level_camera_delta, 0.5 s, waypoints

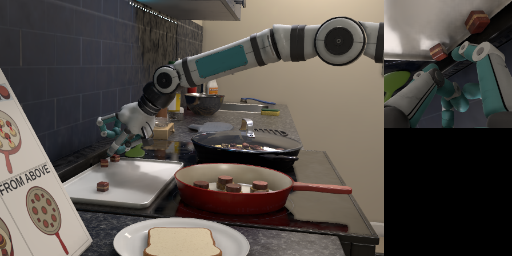R -198 240 1208, -58 77 27, -70 -64 32, 39, tips 0 28 100, 22 -7 146, 16 22 108, -16 22 108, -21 -7 147. Base. Camera 282, 1 15 99, 100 -4 0

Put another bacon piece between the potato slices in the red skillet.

R497517501500499500501i500500500r500500500l500500500 B500500500
